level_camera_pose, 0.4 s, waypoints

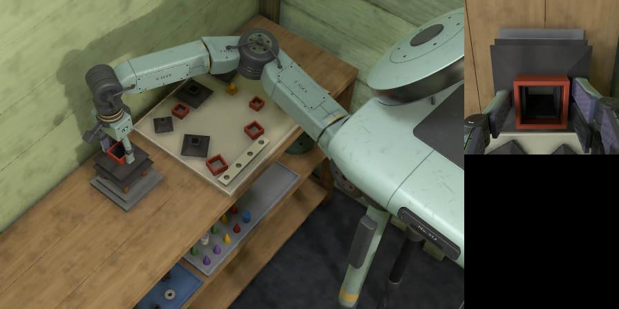R -292 1353 991, 0 100 0, -77 0 64, 59. Base. Camera 2247, -1 81 58, 100 1 0
R427838498500600500423500564059 B500500500

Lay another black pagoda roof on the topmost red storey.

R428833499
